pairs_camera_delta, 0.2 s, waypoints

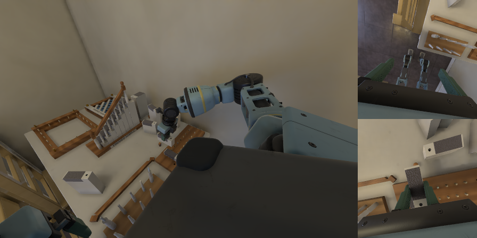R -73 98 668, -19 70 69, 55 -51 66, 31. L -210 243 184, 0 79 61, 53 -52 67, 110. Base. Head -57 38. Camera 607, 0 -79 -62

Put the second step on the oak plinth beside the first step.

R: position x=+36 y=+19 z=-13 rotation rx=-0.2 ry=+0.1 rz=-0.2 grip=-29 | L: position x=+0 y=+0 z=+0 | base forward=+0 left=+0 turn_left=+0.0
